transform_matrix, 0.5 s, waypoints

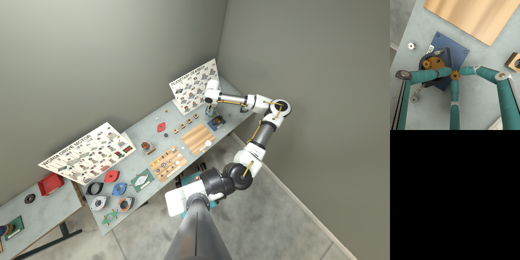R 489 -311 86, -17 -5 -98, 93 32 -18, 16, tips 0 -14 199, 12 7 199, -13 7 199. Base. Camera 86 -27 1013, 34 -11 -93, -33 -94 0
matrix: -0.329 0.929 -0.171 0.489 0.944 0.325 -0.053 -0.311 0.006 -0.179 -0.984 0.086; gripper: 0.016; thumb: 0.000 -0.014 0.199; index: 0.012 0.007 0.199; middle: -0.013 0.007 0.199
base: 0.000 0.000 0.000

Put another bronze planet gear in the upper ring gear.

matrix: -0.328 0.945 -0.022 0.470 0.945 0.328 0.011 -0.340 0.018 -0.017 -1.000 0.082; gripper: 0.001; thumb: 0.000 -0.010 0.198; index: 0.008 0.002 0.197; middle: -0.009 0.005 0.198
